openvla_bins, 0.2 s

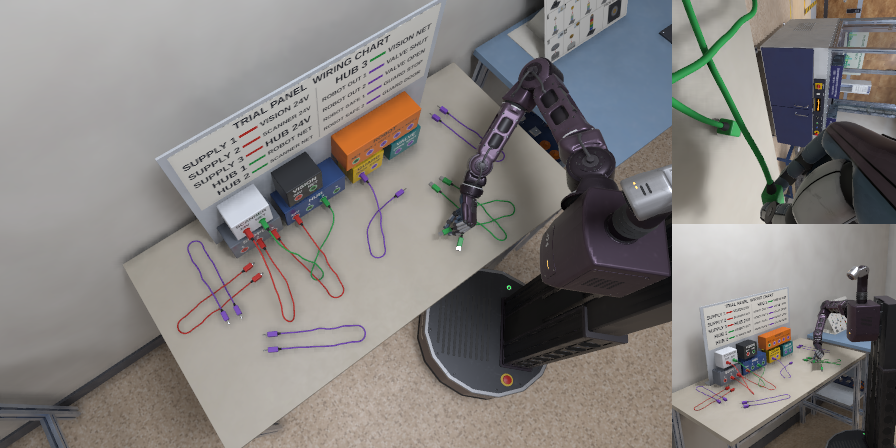R 327 17 1346, -66 56 50, 43 83 -36, 3, tips 13 28 104, 14 49 105, 6 37 53, -8 36 47, -18 35 43. Base. Camera 1322, -1 -38 -92

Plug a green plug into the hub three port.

104 128 124 128 140 154 0 128 128 128 128 128 128 128 128 128 128 128 128 128 128 128 128 128 128
